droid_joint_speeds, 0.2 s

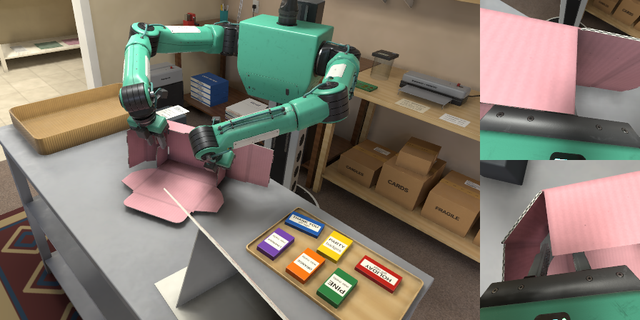R joints 99 20 -108 63 -64 101 -147, 654 -159 928, -40 -7 -91, -14 99 -1, 36. L joints 92 13 -107 60 134 -101 52, 592 52 887, -65 -10 -75, -13 99 -2, 2. Torso joints 562. Base. Camera 1412 531 1528, -75 -38 -55, -49 87 6

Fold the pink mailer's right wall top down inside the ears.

[0.21, -0.04, -0.12, -0.14, 0.05, -0.18, -0.11, 0.67, 0.24, 0.08, -0.05, 0.35, -0.38, 0.44, 0.07, 1.00, -0.001, 0.000, 0.000, 0.00]
